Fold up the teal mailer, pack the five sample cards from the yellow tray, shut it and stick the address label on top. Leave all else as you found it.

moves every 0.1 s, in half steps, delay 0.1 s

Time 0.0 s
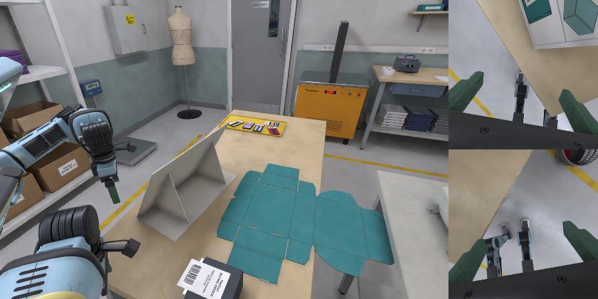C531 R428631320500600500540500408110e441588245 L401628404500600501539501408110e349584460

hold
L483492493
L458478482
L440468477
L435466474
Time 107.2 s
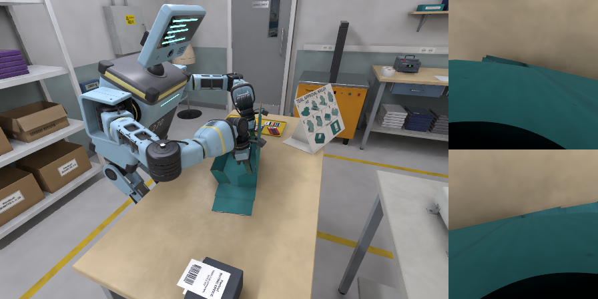C531 R520641442526596495481500402000e450589391 L532643507525597495481500402000e509585587

L502512499
L502514499
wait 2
R477484499499500498522
R449454499498500492540
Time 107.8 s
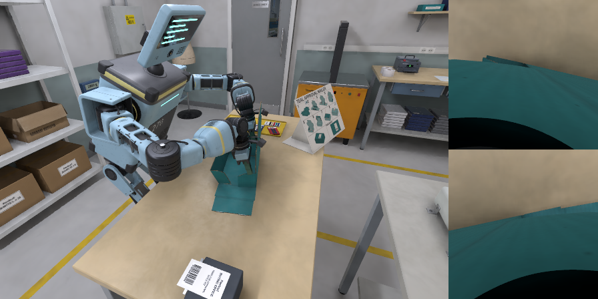C531 R519641442527596495481500402000e450589391 L532643507525597495481500402000e509586587

R429446499499500490540
R413470502498500492540
R412504506498500492527
R423536509499500490511
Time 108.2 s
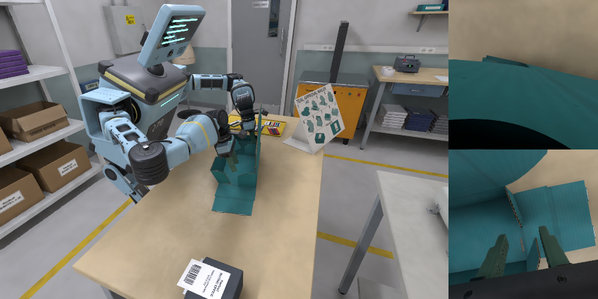C531 R502633443534594493481500402052e442586383 L532643507525597495481500402000e509586587

R458570507499500484500
R495588504497500478495 L502512499
R510574505497500484500
R512548511498500492496
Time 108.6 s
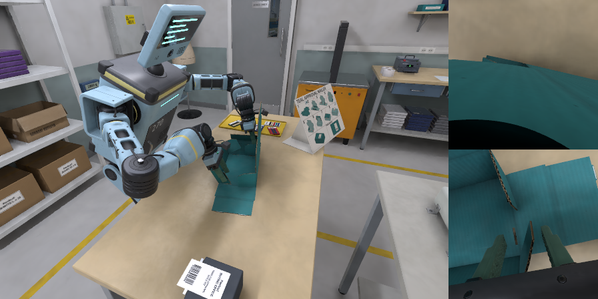C531 R495648444545589491481500402051e436594380 L532643507525597495481500402000e509586587

R512536511
R514534510499500498496
R526524504
R540512500500498500497
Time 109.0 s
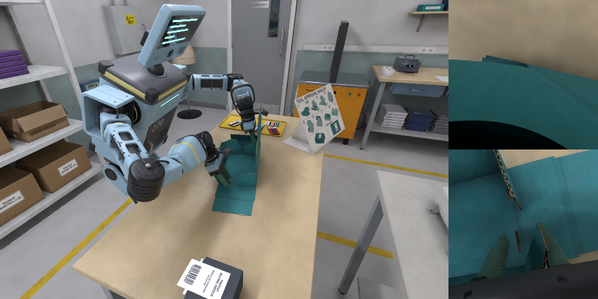C531 R498656446548587490481500402043e437600382 L532643507525597495481500402000e509586587

R545508497
R544512495500500500496
R544516495
R540516494500500500482
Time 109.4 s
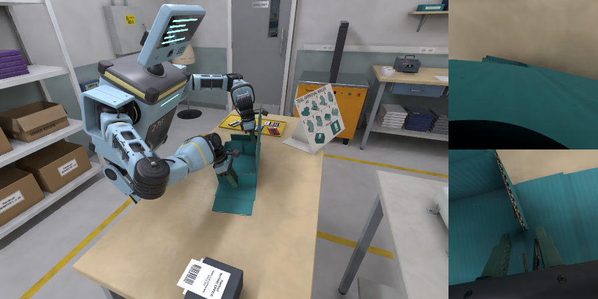C531 R507657445548587491481500402036e440600385 L532643507525597495481500402000e509586587

R526512496e511494507
R511508497e502496501
hold
R502506499500500500482
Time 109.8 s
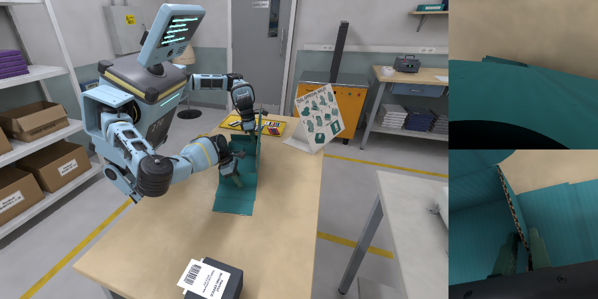C531 R512658445547588491481500402018e443600386 L532643507525597495481500402000e509585587

hold
hold
hold
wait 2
L496476501
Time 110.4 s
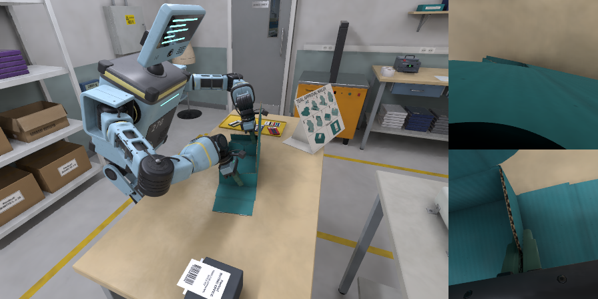C531 R512658445547588490481499402002e443600387 L532643507525597495481500402000e509585587

L489442503499498502518
L481428512485500511500
L470444526473502523536
L469470543465504529500
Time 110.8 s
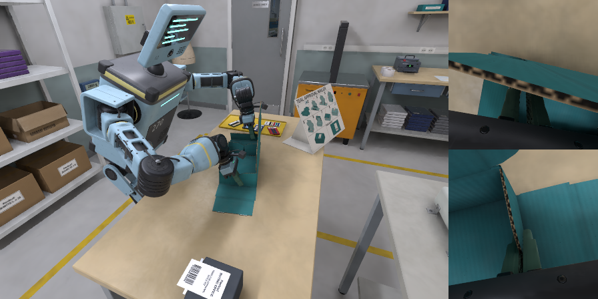C531 R512658445547588491481500402002e443600387 L530633508521597491481495402017e509582590

L470494553457506532528e450522616
L473512563455506530500
L477518563456506528500
L489512539472504519500
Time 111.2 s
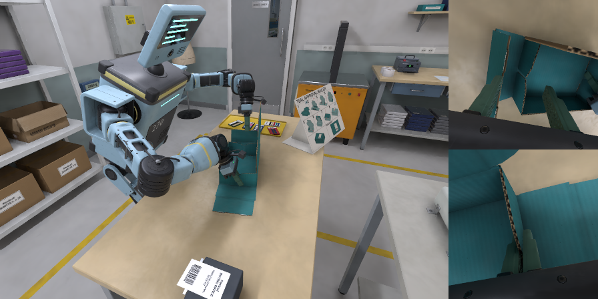C531 R512658445547588490481499402002e443600387 L523630519499592462482462409060e499586613

L498504513
hold
hold
L504506526
